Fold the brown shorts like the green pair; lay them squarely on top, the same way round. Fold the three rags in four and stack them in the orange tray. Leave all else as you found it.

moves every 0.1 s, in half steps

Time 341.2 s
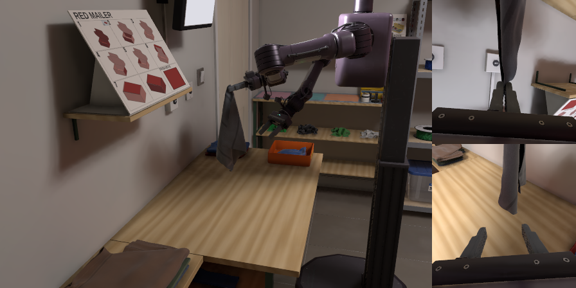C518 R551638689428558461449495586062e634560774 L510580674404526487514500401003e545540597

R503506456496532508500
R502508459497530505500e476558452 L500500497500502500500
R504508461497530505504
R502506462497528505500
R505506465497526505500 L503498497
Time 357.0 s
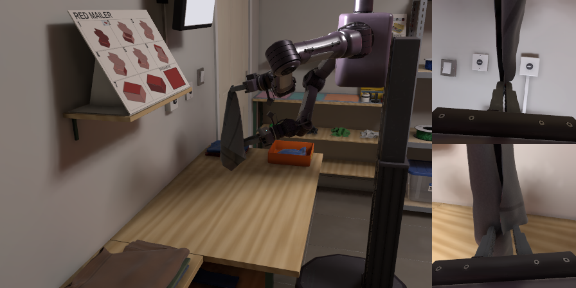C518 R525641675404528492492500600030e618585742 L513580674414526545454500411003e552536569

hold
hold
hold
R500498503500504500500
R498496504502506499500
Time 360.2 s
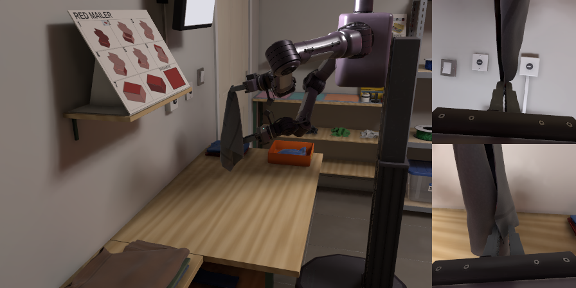C518 R522640677406533507508500600014e617587736 L513580673414526545454500411003e552536569

R502498499
R502498499500500500493
R503498500
hold
hold
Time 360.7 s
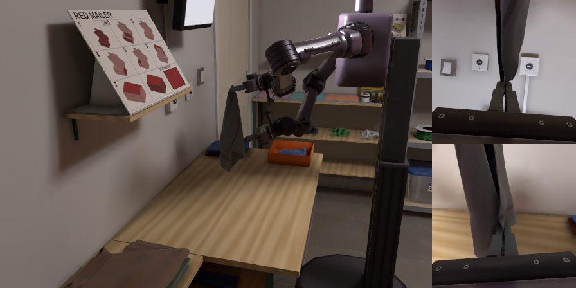C518 R522640677406533507508500600002e617587736 L513580673414526545454500411003e552536569

hold
hold
hold
hold
hold
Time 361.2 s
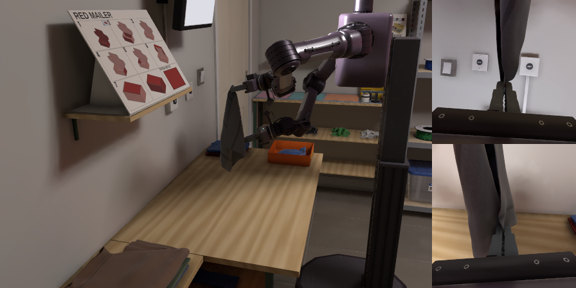C518 R522640677406533507508500600002e617587736 L513580673414526545454500411003e552536569

hold
hold
hold
hold
hold
hold
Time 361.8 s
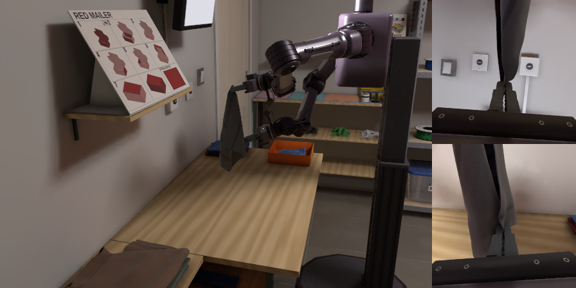C518 R522640677406533507508500600002e617587736 L513580673414526545454500411003e552536569

Re525518492
R503498500e547532485
Re550532482
Re547528479
Re548526473
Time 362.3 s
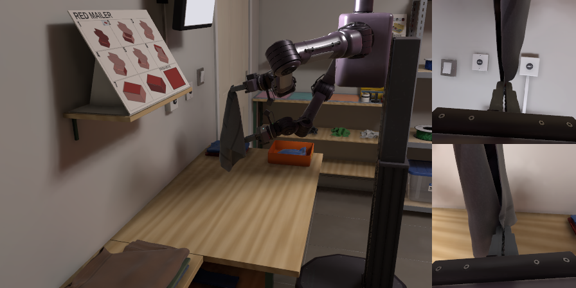C518 R522640677406533507508500600002e628594732 L513580673414526545454500411003e552536569

Re548524471
Re546522467 L504500502
Re544520466
Re543518462
R504496502e532512473 L504498499
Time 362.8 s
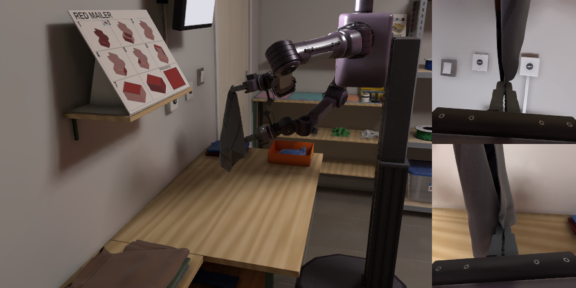C518 R523640677406533507508500600002e641600723 L513580674414526545454500411003e552536569

R505494506504498499500e515502496 L503496495500504503500
R505492509507494496500 L501496492500508503500
R506490511509494495500 L500496487498510501500
R507488512511494494500 L501494486497512503500
R510486512512492493500 L503492482497514503500
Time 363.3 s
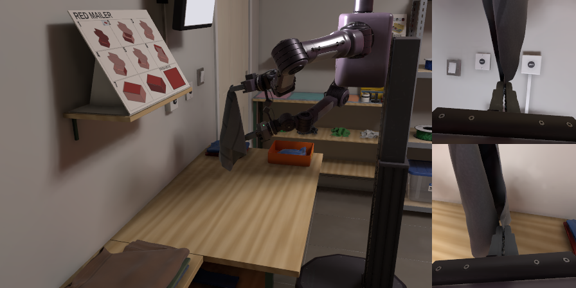C518 R524638680407537505502491600002e644600726 L513579670418525552446498416003e556534561

R510482515514490491500 L503494479497518503500
R510480518516488492500 L502496477497520503500
R511478520520486489500 L500496474497522503500
R511478520521486488500 L498498473497524503500
R511476520523486487500 L500498472497526505500
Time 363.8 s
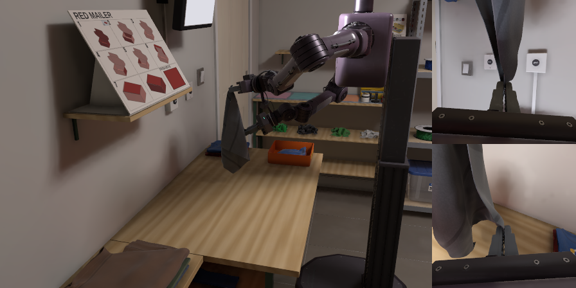C518 R526633684411545502490476597002e644597736 L512578664428525565432495427003e568530547

R512474521524484485500 L500500472497526505500
R511472522524484485500 L499502470495528504500e544498466
R509472521524484485500 L501506470495528504500e541502471
R511470520524482485500 L501510470495528504500
R511470520524482485500 L501512473494528505500
